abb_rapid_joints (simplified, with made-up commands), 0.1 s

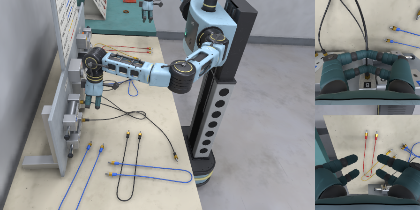R joints 113 107 -97 138 97 -105 -57, 285 -373 192, 0 0 -100, 1 100 0, 35, tips 19 -26 110, 19 26 110, -19 26 110, -19 -26 110. L joints 87 53 -85 75 86 -88 -72, 565 351 138, 8 0 -100, 6 100 0, 0, tips 19 3 108, 19 -6 108, -19 -5 108, -19 5 108. Torso joints 685. Base. Camera 484 1153 842, -17 -74 -65, -99 13 11
T_ROB_R: MoveAbsJ [112.7,106.5,-96.8,137.6,97.1,-104.7,-57.3], v10, fine, tool0;
T_ROB_R: g_MoveTo 35.2;
T_ROB_R: Set_thumb [18.6,-25.8,110.1];
T_ROB_R: Set_index [18.6,25.6,109.9];
T_ROB_R: Set_middle [-18.6,26.0,110.3];
T_ROB_R: Set_ring [-18.6,-25.8,110.1];
T_ROB_L: MoveAbsJ [86.9,53.0,-84.6,75.0,85.8,-88.1,-71.9], v10, fine, tool0;
T_ROB_L: g_MoveTo 0.0;
T_ROB_L: Set_thumb [18.6,3.4,107.6];
T_ROB_L: Set_index [18.6,-6.5,107.9];
T_ROB_L: Set_middle [-18.6,-4.9,107.9];
T_ROB_L: Set_ring [-18.6,4.6,107.8];
Set_torso [685.0];
Set_base [0.0,0.0,0.0];

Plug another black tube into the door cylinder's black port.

T_ROB_R: MoveAbsJ [112.5,105.9,-97.0,137.1,97.0,-104.5,-57.2], v30, fine, tool0;
T_ROB_R: g_MoveTo 35.5;
T_ROB_R: Set_thumb [18.6,-26.2,110.3];
T_ROB_R: Set_index [18.6,26.7,110.1];
T_ROB_R: Set_middle [-18.6,26.3,110.4];
T_ROB_R: Set_ring [-18.6,-26.5,110.3];
T_ROB_L: MoveAbsJ [87.0,50.7,-84.6,71.1,85.7,-88.1,-73.3], v200, fine, tool0;
T_ROB_L: Set_thumb [18.6,-9.3,95.2];
T_ROB_L: Set_index [18.6,12.9,87.8];
T_ROB_L: Set_middle [-18.6,14.0,87.6];
T_ROB_L: Set_ring [-18.6,-14.4,87.0];
